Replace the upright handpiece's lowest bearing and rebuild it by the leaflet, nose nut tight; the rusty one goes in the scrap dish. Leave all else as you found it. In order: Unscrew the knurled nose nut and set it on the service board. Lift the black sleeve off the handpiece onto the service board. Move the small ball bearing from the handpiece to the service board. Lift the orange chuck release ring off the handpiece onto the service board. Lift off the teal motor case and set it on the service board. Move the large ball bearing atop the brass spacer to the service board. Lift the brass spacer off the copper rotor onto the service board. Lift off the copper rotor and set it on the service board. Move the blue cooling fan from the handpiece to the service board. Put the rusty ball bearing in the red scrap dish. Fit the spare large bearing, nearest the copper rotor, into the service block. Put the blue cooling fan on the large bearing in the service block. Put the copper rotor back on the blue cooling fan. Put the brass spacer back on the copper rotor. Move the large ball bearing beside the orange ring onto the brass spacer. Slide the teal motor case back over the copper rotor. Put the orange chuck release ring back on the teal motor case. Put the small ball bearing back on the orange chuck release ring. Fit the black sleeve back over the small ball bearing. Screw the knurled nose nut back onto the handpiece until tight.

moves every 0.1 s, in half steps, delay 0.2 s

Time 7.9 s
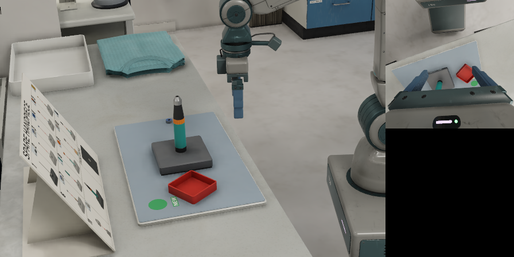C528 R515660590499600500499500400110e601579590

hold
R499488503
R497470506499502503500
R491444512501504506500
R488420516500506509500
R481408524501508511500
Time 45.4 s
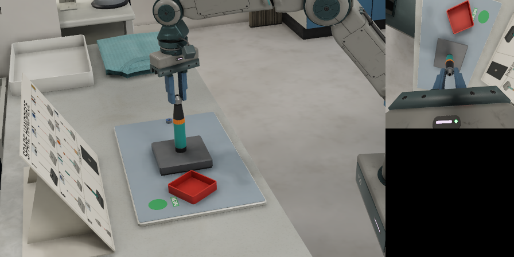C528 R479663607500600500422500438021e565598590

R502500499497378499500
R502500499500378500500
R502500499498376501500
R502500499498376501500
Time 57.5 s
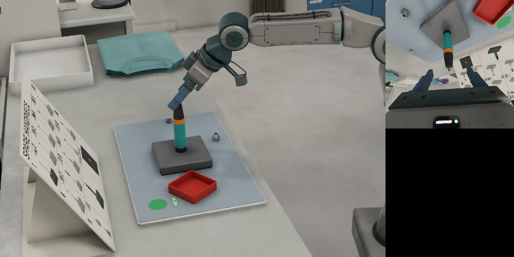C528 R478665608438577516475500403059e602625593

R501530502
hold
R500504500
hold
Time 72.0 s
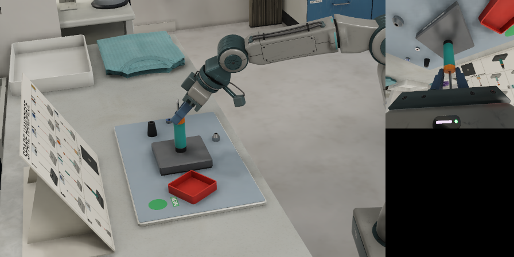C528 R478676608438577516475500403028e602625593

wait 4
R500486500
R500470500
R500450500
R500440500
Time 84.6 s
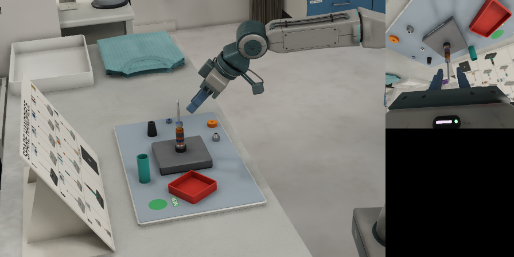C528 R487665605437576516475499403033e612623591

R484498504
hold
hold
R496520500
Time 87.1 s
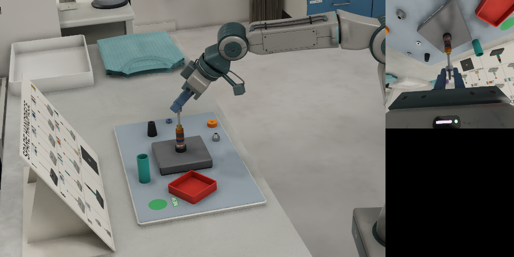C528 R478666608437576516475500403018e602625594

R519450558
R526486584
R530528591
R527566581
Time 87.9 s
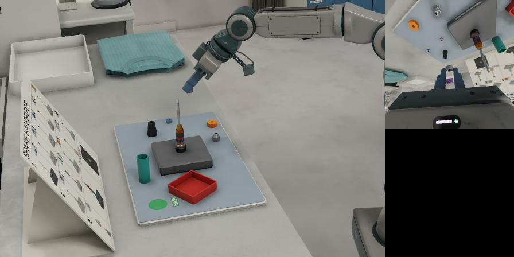C528 R485670633437576516475500403018e606624597

R512606534
R509596525
R506582515
R504562507
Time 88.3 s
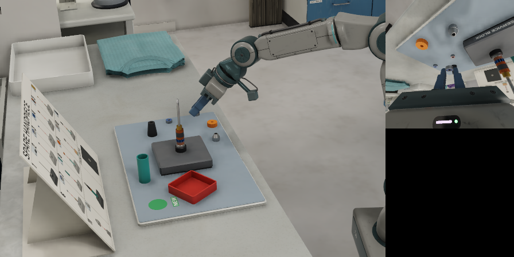C528 R488689639437576516475500403018e605624598

R501544502
R500528500
R500520500
R502510499
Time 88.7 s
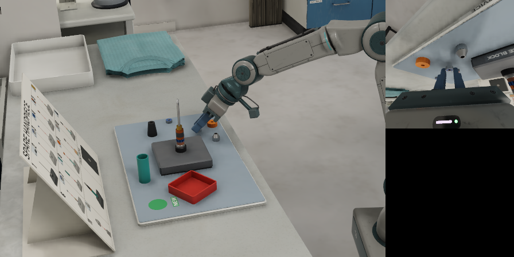C528 R488701641437576516475500403018e602625601

hold
hold
R500502500499500498513
hold
hold
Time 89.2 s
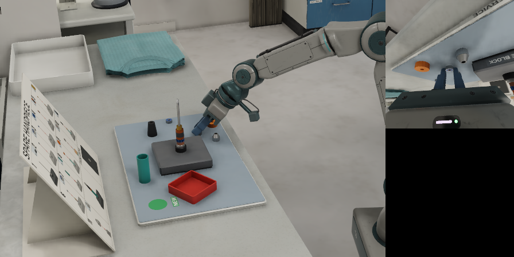C528 R488703641437576516475500403018e601625601

hold
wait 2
R504480495
R508456489
R511428474
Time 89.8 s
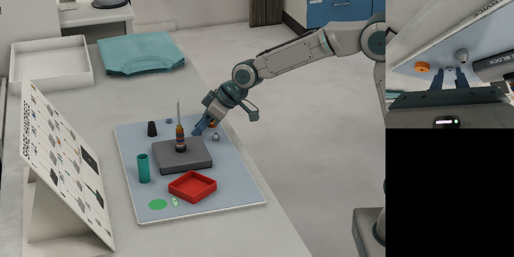C528 R488703641438577516475500403031e601626601

R511416457500500500497
R507418434
R503428418
R500438409
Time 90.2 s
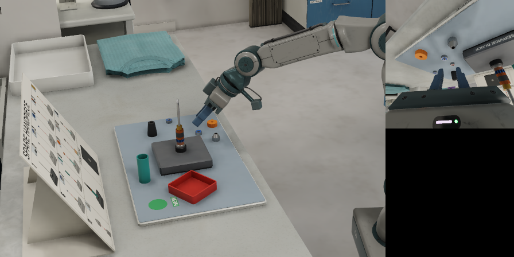C528 R491688634438577516475500403028e609623595

R499438407
R491442409
R478446419
R458462450
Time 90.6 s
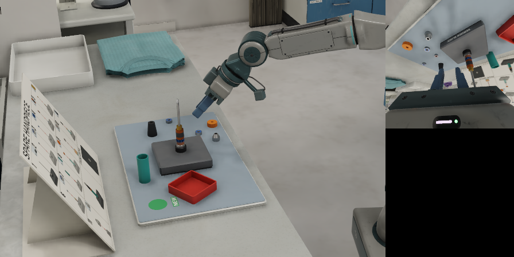C528 R491675616438577516475500403028e613623591

R444478478500498500500
R448494501
R463498504
hold
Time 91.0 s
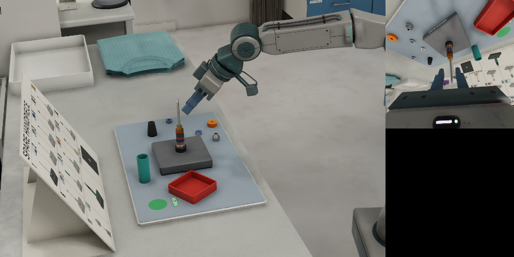C528 R482668607438577516475500403028e605624593

R495500503
hold
hold
R498520501
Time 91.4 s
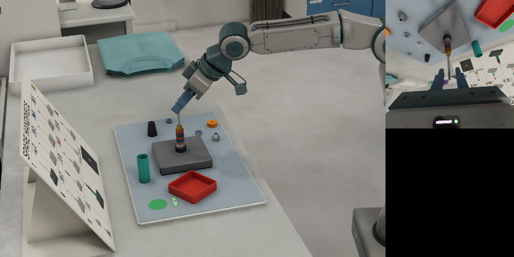C528 R479668607438577515476500403028e603624593

R496540500
R494552501
R495548503
R499538503
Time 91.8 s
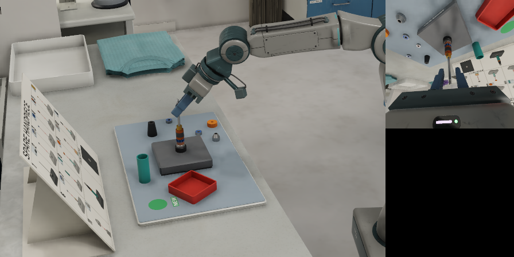C528 R478673607438577515476500403028e602625594

R500528500e496500509
R500514500
hold
hold
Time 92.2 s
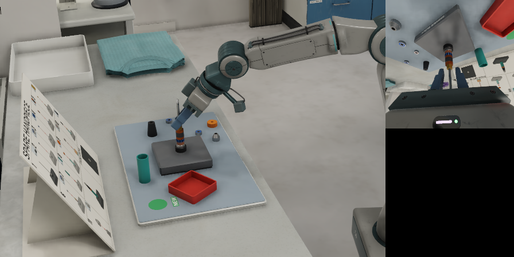C528 R477680608437577515476500403028e601625594

hold
R500500500500500500472
hold
hold
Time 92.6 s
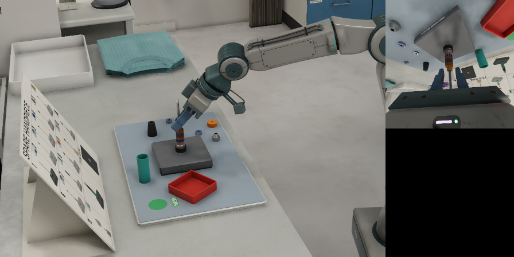C528 R477680608437577515476500403028e601625595

hold
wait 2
R500482500
R500460500
R500436500
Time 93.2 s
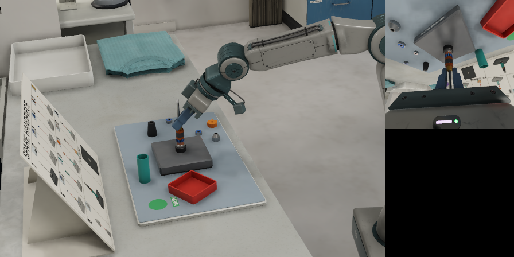C528 R477681608437577515476500403013e601625595

R500422500
R500414500
R500414504
R499426528
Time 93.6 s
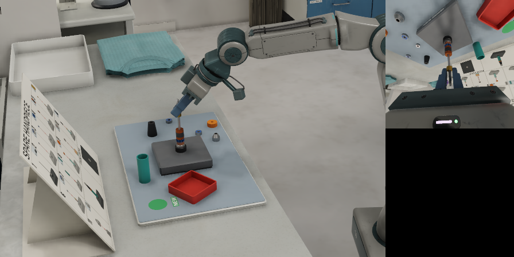C528 R477669608438577515476500403013e602624595

R502446556
R503480583
R504510598
R504540598
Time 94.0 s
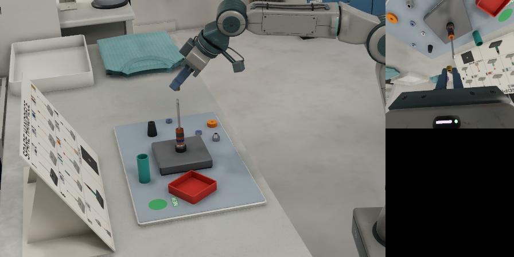C528 R478653615438577515476500403013e600625597

R505558591
R505576575
R505584566
R505590559
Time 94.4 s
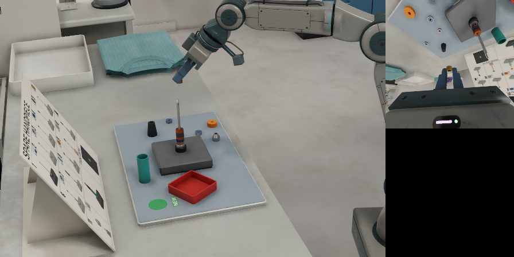C528 R479662635438577515476500403013e599626602

R503592555
R503596546
R502594537
R502584524
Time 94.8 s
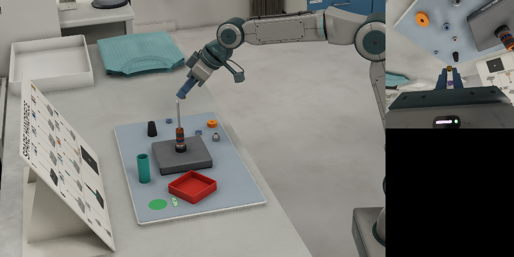C528 R479678645438577515476500403013e598627605

R501572513
R500554504
R501538502
R503524501
